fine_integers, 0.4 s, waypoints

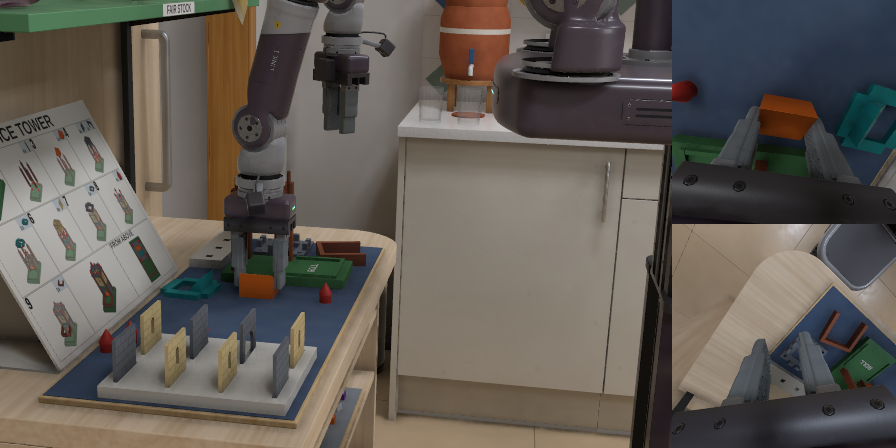R 420 -237 208, 1 0 -100, -76 65 -1, 32. L 469 110 32, 0 0 -100, 100 1 0, 48. Base. Camera 112 1452 467, 18 -95 -25, -98 -19 2
42050,-23721,20815,-13185,28429,-86,3209,46865,11008,3246,22102,22298,6,4775,0,0,0

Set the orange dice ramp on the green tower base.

42041,-23721,20816,-13185,28430,-85,3209,46886,10994,3712,22180,22278,-22,3016,0,2,-1
